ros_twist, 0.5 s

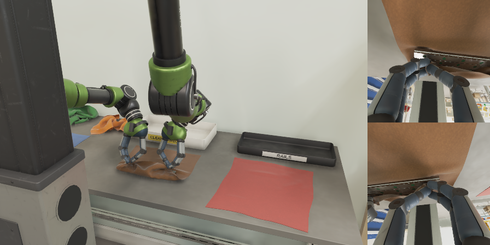R 394 -108 36, -46 0 -89, -6 -100 2, 0, tips 0 -4 141, 12 6 144, -12 4 144. L 384 36 33, -45 1 -89, -1 -100 -1, 0, tips 0 4 140, 12 -6 144, -12 -6 144. Base. Camera -478 -460 566, 88 30 -37, 32 -95 0

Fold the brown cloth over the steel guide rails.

right_twist: {linear: {x: 0.000, y: -0.009, z: 0.001}, angular: {x: 0.00, y: 0.00, z: 0.00}}
right_gripper: {position: 0.010}
right_thumb: {thumb_x: 0.000, thumb_y: -0.049, thumb_z: 0.024}
right_index: {index_x: 0.000, index_y: 0.039, index_z: 0.015}
right_middle: {middle_x: 0.000, middle_y: 0.041, middle_z: 0.015}
left_twist: {linear: {x: -0.001, y: 0.008, z: 0.001}, angular: {x: 0.00, y: 0.00, z: 0.00}}
left_gripper: {position: 0.012}
left_thumb: {thumb_x: 0.000, thumb_y: 0.053, thumb_z: 0.027}
left_index: {index_x: 0.000, index_y: -0.044, index_z: 0.019}
left_middle: {middle_x: 0.000, middle_y: -0.042, middle_z: 0.019}
cmd_vel: {linear: {x: 0.000, y: 0.000}, angular: {z: 0.000}}
